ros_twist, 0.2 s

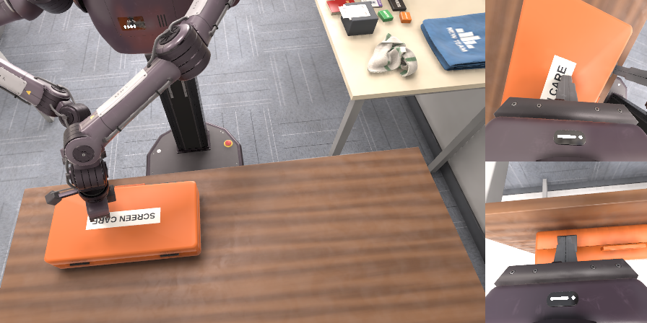R 408 -247 51, 71 1 -71, -1 100 0, 0. L 530 -188 101, 6 -25 -97, -97 -26 1, 0. Base. Camera 906 173 939, -50 4 -86, 12 99 -2

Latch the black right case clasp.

right_twist: {linear: {x: 0.007, y: 0.001, z: -0.023}, angular: {x: 0.00, y: 0.00, z: 0.00}}
right_gripper: {position: 0.005}
left_twist: {linear: {x: 0.000, y: 0.000, z: 0.000}, angular: {x: 0.00, y: 0.00, z: 0.00}}
left_gripper: {position: 0.000}
cmd_vel: {linear: {x: 0.000, y: 0.000}, angular: {z: 0.00}}
